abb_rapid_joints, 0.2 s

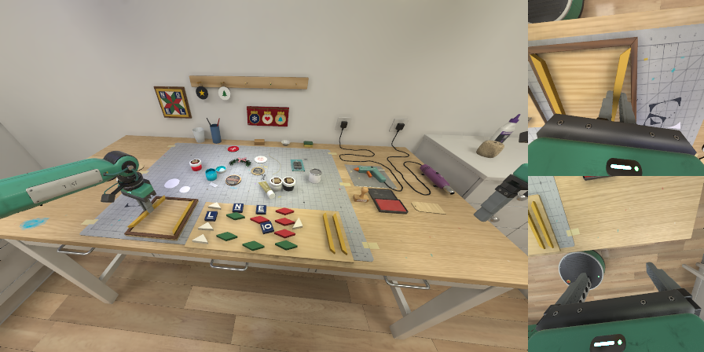R joints 100 90 -76 113 -80 113 -155, 408 -525 263, 0 0 -100, 0 -100 0, 110. L joints 94 66 -104 92 -89 79 7, 589 467 47, 0 0 -100, 32 95 0, 13. Torso joints 621. Base. Camera 141 3 562, 79 3 -61, 3 -100 0
T_ROB_R: MoveAbsJ [100.2,89.9,-75.5,112.9,-80.0,112.8,-155.0], vmax, fine, tool0;
T_ROB_R: g_MoveTo 110.0;
T_ROB_L: MoveAbsJ [94.0,66.1,-104.4,92.2,-88.8,79.0,7.1], vmax, fine, tool0;
T_ROB_L: g_MoveTo 12.7;
Set_torso [621.0];
Set_base [0.0,0.0,0.0];

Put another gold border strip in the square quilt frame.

T_ROB_L: MoveAbsJ [93.1,65.9,-104.5,92.0,-89.2,78.0,7.2], vmax, fine, tool0;
T_ROB_L: g_MoveTo 8.7;
Set_base [-0.1,0.1,0.0];
